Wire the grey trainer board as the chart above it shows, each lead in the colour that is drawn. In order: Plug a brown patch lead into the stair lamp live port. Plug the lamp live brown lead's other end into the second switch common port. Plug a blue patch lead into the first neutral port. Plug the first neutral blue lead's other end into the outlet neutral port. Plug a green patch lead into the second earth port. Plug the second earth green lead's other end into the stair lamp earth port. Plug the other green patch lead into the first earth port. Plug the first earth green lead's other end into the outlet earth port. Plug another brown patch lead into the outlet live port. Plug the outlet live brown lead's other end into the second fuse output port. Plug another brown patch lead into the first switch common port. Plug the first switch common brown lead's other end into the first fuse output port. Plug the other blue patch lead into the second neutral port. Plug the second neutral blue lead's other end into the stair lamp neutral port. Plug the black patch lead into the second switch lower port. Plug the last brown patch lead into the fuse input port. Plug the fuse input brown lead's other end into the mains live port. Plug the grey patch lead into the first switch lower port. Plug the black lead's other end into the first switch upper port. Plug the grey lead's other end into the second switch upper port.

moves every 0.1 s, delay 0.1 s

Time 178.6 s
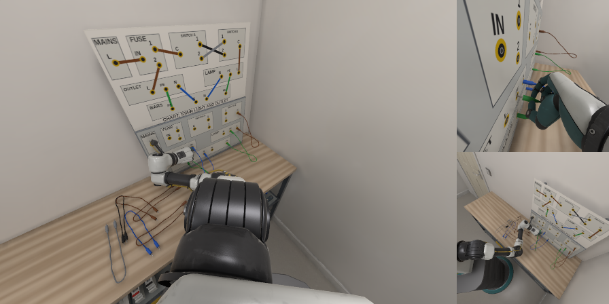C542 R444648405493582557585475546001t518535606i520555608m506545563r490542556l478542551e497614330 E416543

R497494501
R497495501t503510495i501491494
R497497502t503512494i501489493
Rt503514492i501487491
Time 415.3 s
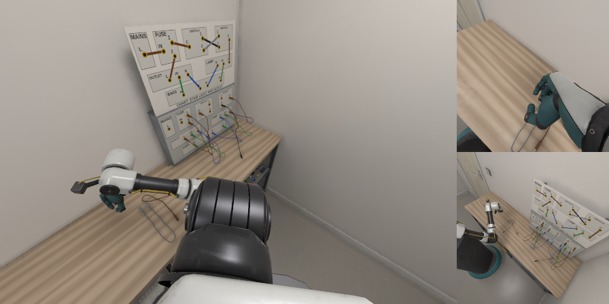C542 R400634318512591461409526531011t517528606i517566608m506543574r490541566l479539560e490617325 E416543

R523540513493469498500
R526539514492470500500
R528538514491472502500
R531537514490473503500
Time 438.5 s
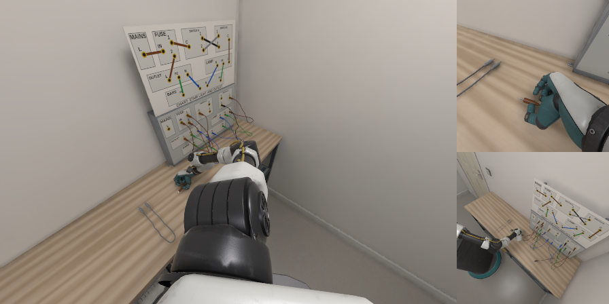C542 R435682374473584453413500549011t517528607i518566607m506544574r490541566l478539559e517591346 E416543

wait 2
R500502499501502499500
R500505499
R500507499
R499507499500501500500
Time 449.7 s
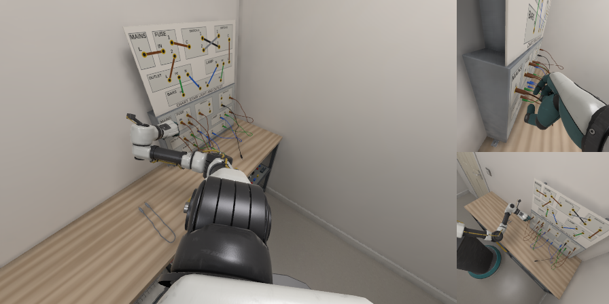C542 R426616409481585549565473571013t517527607i517566608m507544571r490541563l479540557e492602340 E416543

R481542449497500505500
R478546454496498506500m500500501
R478549456496497506500r500499501
R479549456496497506500l501499501
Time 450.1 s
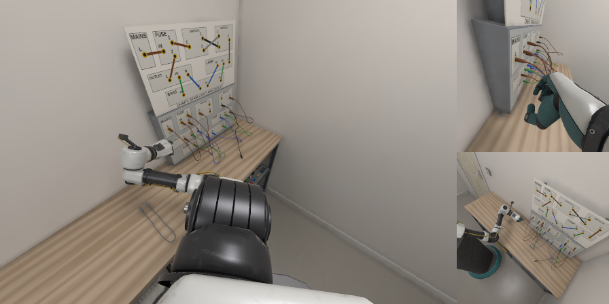C542 R420630390476585547566480572012t517528607i517566608m507544574r490541565l478540559e489616326 E416543

R480548456496497505500
R479547455496497505500
R479547455496497505500
R479546455496497505500
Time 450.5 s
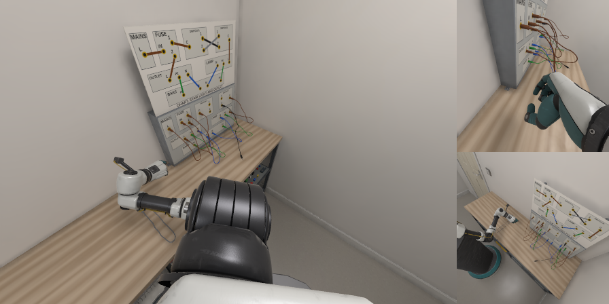C542 R411649373468585541565488575011t517529607i517566608m507544574r490540566l479539560e485626309 E416543

R480545456496496505500
R481543457497496505500
R484540461497497505500
R487536468497497504500
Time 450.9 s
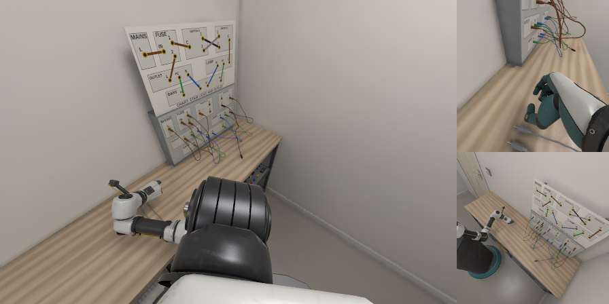C542 R404667357461585536562495578011t517529607i517566608m507544574r490540566l479539560e482630294 E416543

R492532479
R497523490
R500512496
R500503499
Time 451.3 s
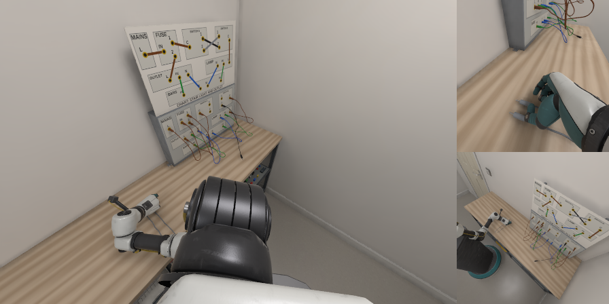C542 R400679348457585532560500580011t517529607i517566608m507544574r490540566l479539560e480631287 E416543

hold
hold
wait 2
R501498500
hold
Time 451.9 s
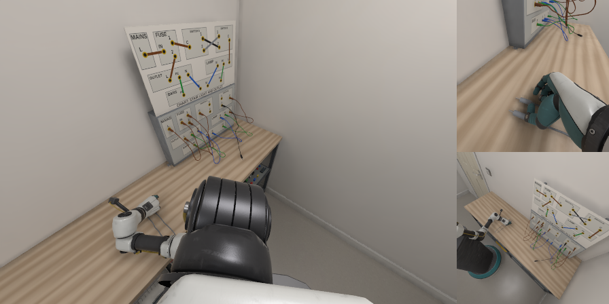C542 R400681348457585532560500580011t517529607i517566608m507544574r490540566l479539560e480631287 E416543

hold
hold
R501505499500500501500
R502511498
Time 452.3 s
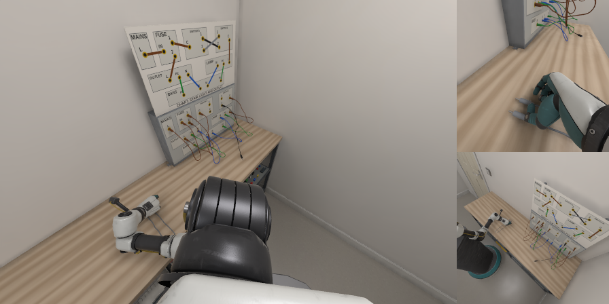C542 R400681348457585532560500580011t517529607i517566608m507544574r490540566l479539560e480631287 E416543

R502513498
R500508499
R496504502
R493501505
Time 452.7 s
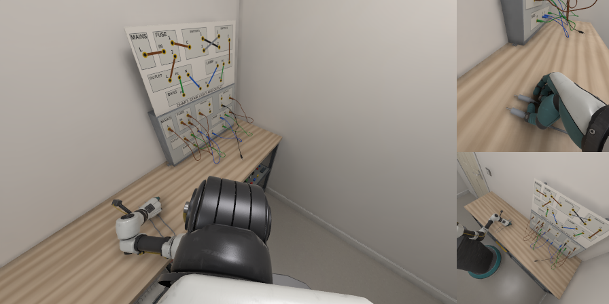C542 R400685348457584532560500580011t517529607i517566608m507544574r490540566l479539560e480631287 E416543

R490500507
R490499506
R495500502
R501500498
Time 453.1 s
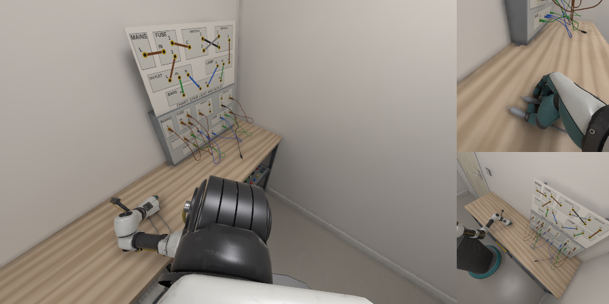C542 R396685351457584532560500580011t517528607i517566608m507544574r490540566l479539560e476630289 E416543

R503501497
R502502498t500505500i500495500
R501502499
R501503499i501495500
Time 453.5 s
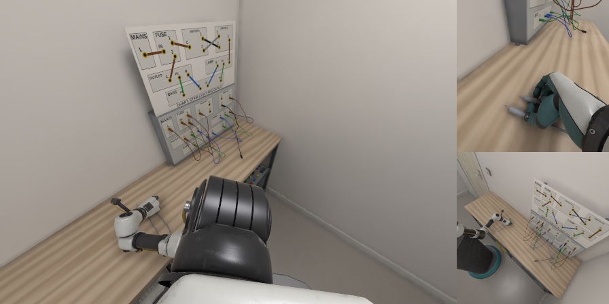C542 R397686350456584532560500580009t518530607i518564608m507544574r490540566l479539560e476630288 E416543

R501503499i500495500
Ri501495500
Ri500495500
Rt499503499i501495500
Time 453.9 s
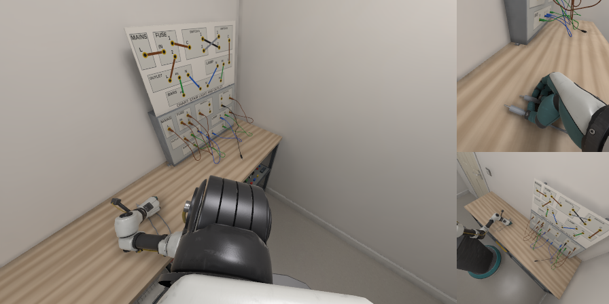C542 R397686350456584532560500580004t519532607i518558608m507544574r490540566l479539560e476630289 E416543

Rt499504500i500495500
R501502499t499503498i500497498
R501499499t500511494i502490494m500500497r500501498l500500498
R501494499t501518489i503484489r500500497
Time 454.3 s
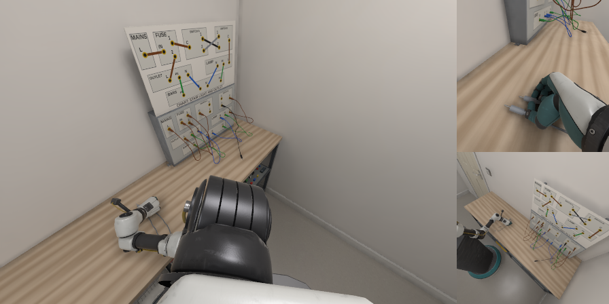C542 R397686350457584532560500580001t518533606i519555608m507544574r490540566l479539560e476630289 E416543

R501487499t502519489i504483489m500500497l501500497
R500481499t501517491i503484490m500500497r500500497l501501497
R500485499t501513494i502488493m500500497r500500497
Rt501508496i502492495m500500497l500500498
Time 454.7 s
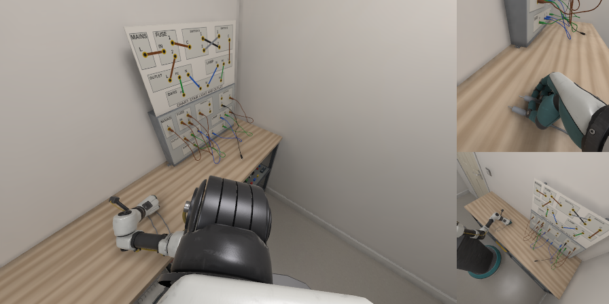C542 R397682350457584532560500580000t518535606i519555608m507544570r490540562l479539556e477630288 E416543

R501497499m500500497r500500497l500500498
Rt501509496m500500497l500500498
Rm500500497r500501497l500501498
hold
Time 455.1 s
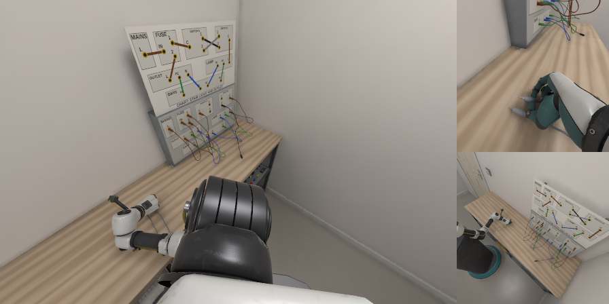C542 R397681350457584532560500580000t518535606i520555608m507544566r490540559l479540554e478630288 E416543

R499491498500499500500m500500497r500501498l500501498
R498479497501498500500
R495463496502497499500
R493449493503496498500m500501499r499501499l500501499
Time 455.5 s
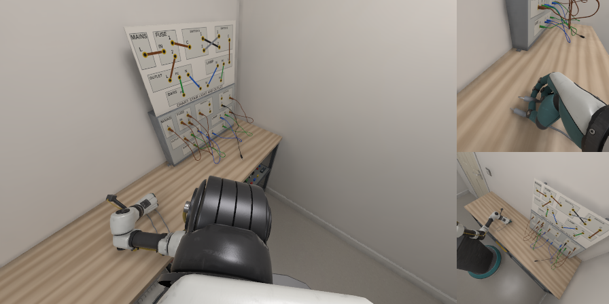C542 R397677350456584532559500581000t517535606i520555608m507544563r490541557l478541552e478630288 E416543

R491438491503495498500
R491434490503495497500
R493433490502494497500t502511494i500490494r500502499
R495433489501494498500t502513493i501488493
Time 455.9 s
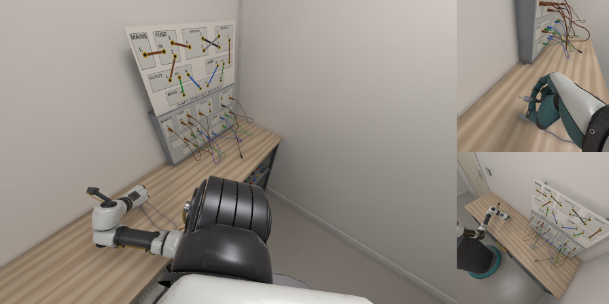C542 R394654347457584532553495584000t517535606i520555608m507545562r490542556l478542551e477630287 E416543

R497433488501493499500t503515492i502487492
R499433486501492500500t502517490i503485490
R503433484502491501500t503518489i504484489
R506434482502490503500t503519488i504483488
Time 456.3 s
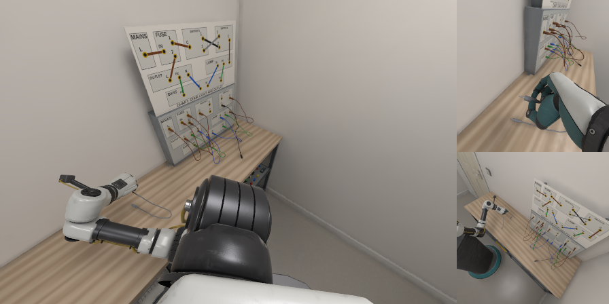C542 R393630342455585529545493589000t518535606i519555608m507545562r490543556l478542551e472628286 E416543

R510435481503490505500t502515492i502487492
R512435480503489506500i503486491
R513436480503489507500t502513493i503487492
R514436481502489509500t502515491i502486490
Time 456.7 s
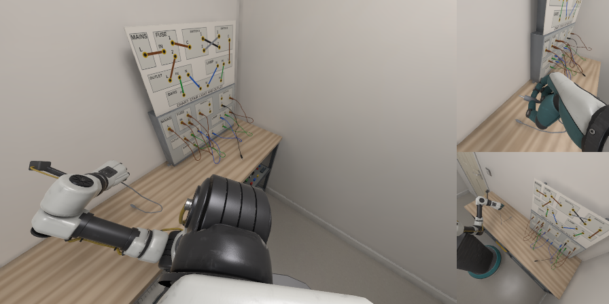C542 R396605335446580525533493594000t518535606i519555608m507545562r490543556l478542551e467627283 E416543

R514438482502490510500t502511494i502490494
R513441483503491511500t501508496i502492496
R511449485503492511500i501492495
R511458487502494510500
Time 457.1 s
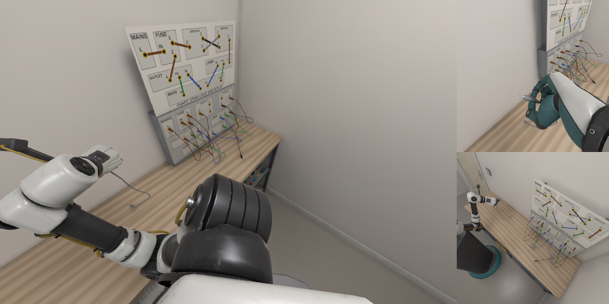C542 R400582329433572520521493597000t518535606i520555609m507545562r490543556l478542551e458622279 E416543

R509470491501495507500t501509495i501490494
Rt501511494i502489493
R501495498t501513493i502487491
Rt501509496i500491494
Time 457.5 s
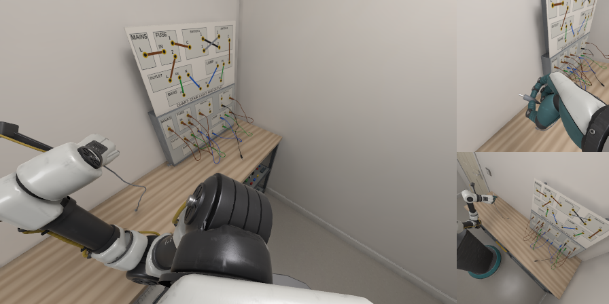C542 R403573326427566516516493598000t518535606i522555609m507545562r490543556l478542551e452618277 E416543

Rt501508496
hold
hold
R501498497
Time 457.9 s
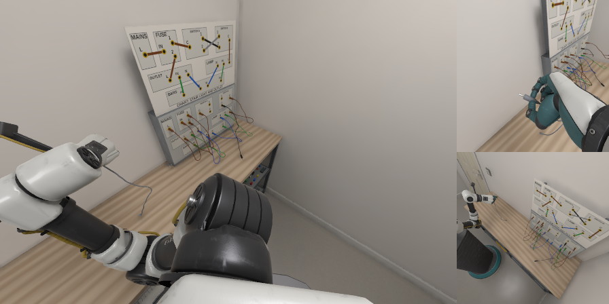C542 R402573326427566517516493598000t518535606i521555608m507545562r490543556l478542551e452618276 E416543

hold
hold
hold
hold
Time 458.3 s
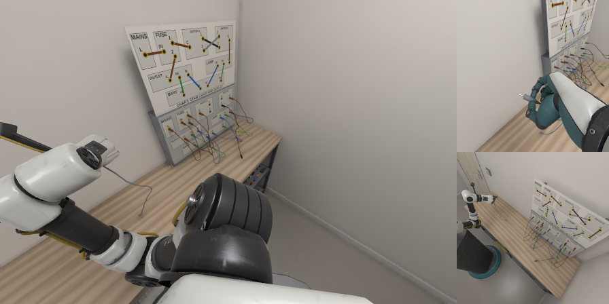C542 R403573326427566517516493598000t518535606i521555608m507545562r490543556l478542551e452618276 E416543

hold
hold
B498498499
B493493497
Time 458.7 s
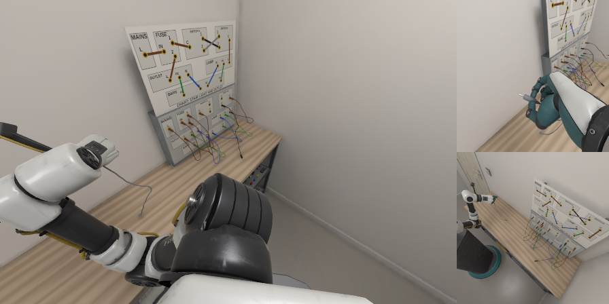C542 R403573326427566517516493598000t518535606i521555608m507545562r490543556l478542551e452618276 E416543

B486488495
B480483493
R506498502500500501500 B476478491
B472474489
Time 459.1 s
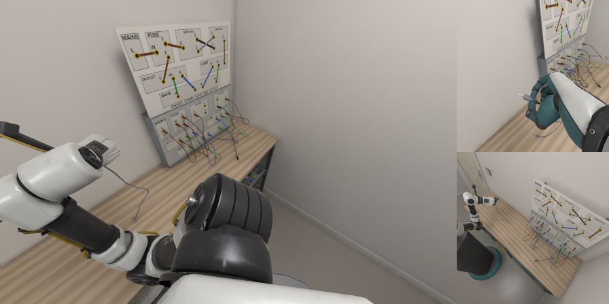C542 R403573326427566517516493598000t518535606i521555608m507545562r490543556l478542551e452618276 E416543

B468471487
Rt503508496 B465469486
R501498498 B464469486
B464468486
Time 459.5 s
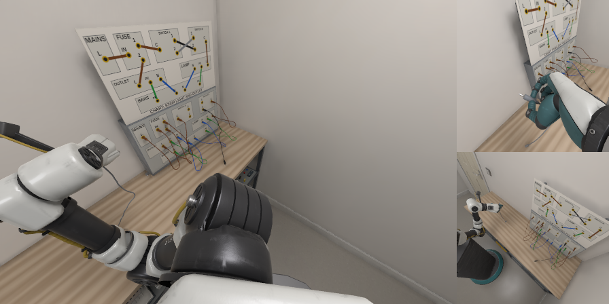C542 R403573326427566517516493598000t519535606i521555608m507545562r490543556l478542551e451618275 E416543

B465468487
B466469487
R500499499 B469473488
B472476489
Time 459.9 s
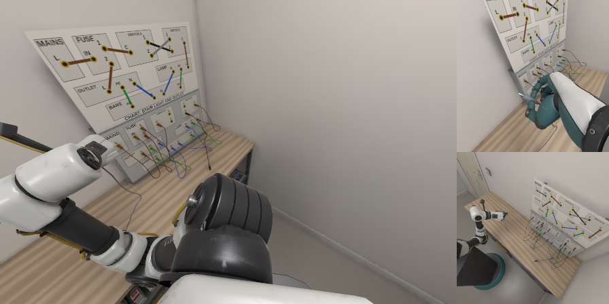C542 R402573326426566517516493598000t519535606i521555608m507545562r490543556l478542551e450618274 E416543

B477479491
B482484493
B488489495
B493494497
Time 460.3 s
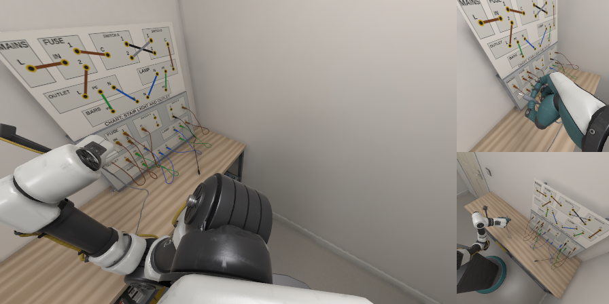C542 R402573325426566517516493598000t520535606i521555608m507545562r490543556l478542551e450618273 E416543

B498496499
B498493498
B497486496
B495478493
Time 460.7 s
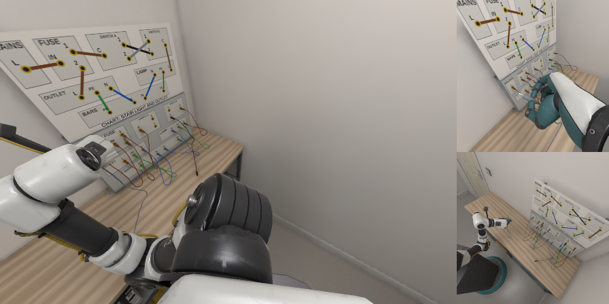C542 R403573326427566517516493598000t520535606i521555608m507545562r490543556l478542551e453618275 E416543

B493471491
B491465490
B489460489
B488457487
